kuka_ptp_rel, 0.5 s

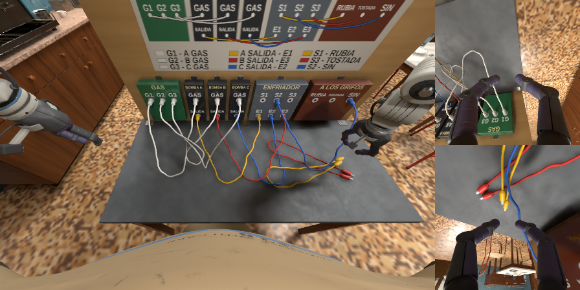R joints 118 56 -133 103 -73 -10 105, 400 -503 126, 17 -31 -93, 88 47 0, 28, tips 0 -22 146, 0 22 146. L joints 142 62 -124 130 -78 16 55, 340 362 241, 21 -4 -98, 17 99 0, 27, tips 0 22 146, 0 -22 146. Torso joints 527. Base. Head 0 54. Camera 92 0 567, 58 0 -81, 0 -100 0

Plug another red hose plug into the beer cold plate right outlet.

R: PTP_REL {A1 -13.13, A2 3.39, A3 5.60, A4 -10.60, A5 3.97, A6 -2.87, A7 -2.53}
R: GRIP(27.2)
L: PTP_REL {A1 -0.06, A2 -0.09, A3 -0.02, A4 -0.20, A5 0.03, A6 0.03, A7 -0.12}
L: GRIP(27.0)
